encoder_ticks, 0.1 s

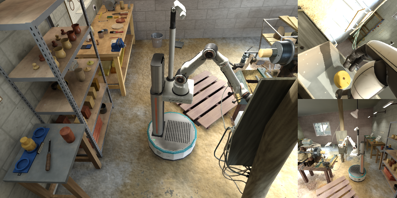R joints 11 28 114 63 -57 -118, 693 -331 244, 15 -99 0, 93 14 -33, 66, tips 21 23 177, 34 110 178, 9 110 178, -14 57 94, -30 56 84. Torso joints 574. Base. Camera 84 -1329 1387, -18 67 -72, 98 20 -5
2177,2361,3345,2760,1398,700,66,21,23,177,34,110,178,9,110,178,-14,57,94,-30,56,84,574,0,0,2048

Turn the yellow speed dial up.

2182,2362,3342,2754,1403,700,66,21,23,177,34,110,178,9,110,178,-14,57,94,-30,56,84,574,0,0,2048
